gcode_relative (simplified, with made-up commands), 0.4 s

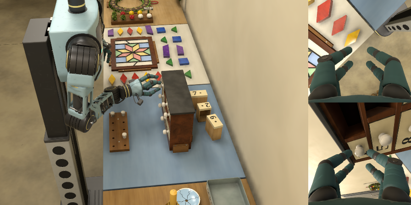R 354 115 196, 96 28 2, -6 28 -96, 30, tips 18 -23 131, 19 23 131, -19 22 131, -19 -22 131. L 90 421 135, 8 -7 -99, -72 -69 -1, 30, tips 19 23 131, 19 -23 131, -19 -23 131, -19 23 131. Base. Camera 202 -1245 1215, 8 76 -64, 99 -10 0

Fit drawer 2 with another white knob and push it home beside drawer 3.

T1 G91 G1 X-27.2 Y-12.9 Z-0.5 A-6.4 B1.4 C1.7 S29.9
T1 M100 (thumb) 0.0 -0.3 0.9
T1 M100 (index) 0.0 -0.3 1.1
T2 G91 G1 X2.6 Y-79.3 Z-24.4 A3.1 B-5.4 C-4.1 S30.6
